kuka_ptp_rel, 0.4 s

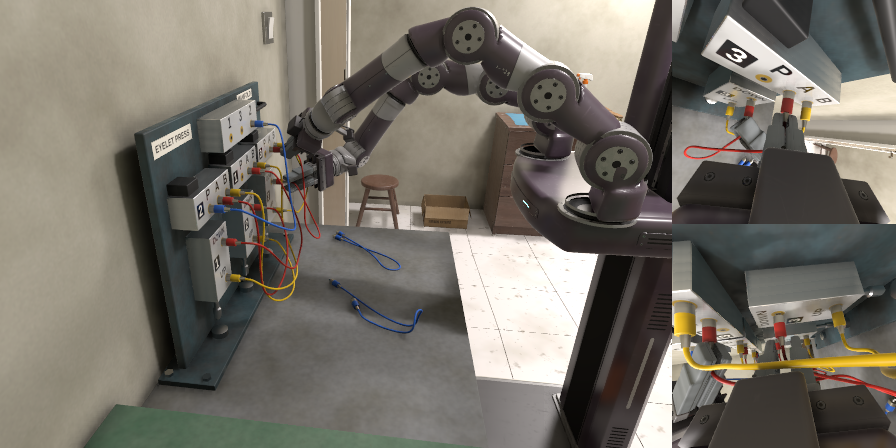R joints -1 64 7 76 -58 -62 112, 689 -16 214, 64 75 -14, -1 -17 -98, 19. L joints -12 50 -4 81 81 20 -44, 694 -24 292, 64 -48 -60, 0 -77 63, 6. Torso joints 684. Base. Camera 429 1015 592, 13 -90 -42, -99 -14 0

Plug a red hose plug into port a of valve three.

R: PTP_REL {A1 -0.06, A2 -0.40, A3 0.17, A4 0.47, A5 0.17, A6 -0.10, A7 -0.26}
L: PTP_REL {A1 -0.01, A2 -0.06, A3 0.02, A4 0.06, A5 0.07, A6 -0.01, A7 -0.08}
L: GRIP(0.0)
SET_base({forward -0.3, left 0.1, turn_left 0.01})
